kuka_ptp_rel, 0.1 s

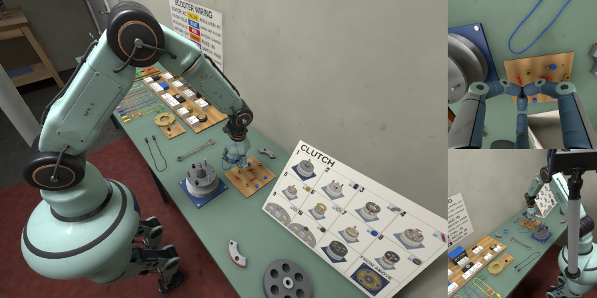R joints 16 34 103 4 36 19, 469 -139 85, 1 0 -100, 79 -61 0, 7, tips 0 -11 132, 10 5 131, -10 6 132. Torso joints 289. Base. Camera 109 -535 736, 41 55 -73, 79 -61 -2

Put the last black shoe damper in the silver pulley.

PTP_REL {A1 0.11, A2 -2.77, A3 4.34, A4 -0.09, A5 -1.73, A6 2.04}
GRIP(0.0)
